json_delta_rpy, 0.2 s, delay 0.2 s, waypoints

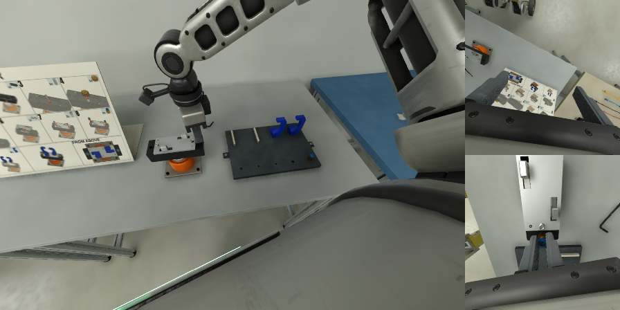R 424 -55 129, 0 0 -100, 100 -5 0, 13. L 325 393 495, 0 0 -100, 0 100 0, 110. Base. Head -23 54. Camera 107 -28 458, 54 -23 -81, -39 -92 0

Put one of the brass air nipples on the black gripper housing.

{"right": {"position": {"x": -0.1, "y": -0.1, "z": -0.8}, "rotation": {"roll": 0.0, "pitch": 0.0, "yaw": 0.5}, "grip": 0.25}, "left": {"position": {"x": 0.3, "y": -0.2, "z": 0.1}}, "head": {"pan": 0.2, "tilt": -0.1}}
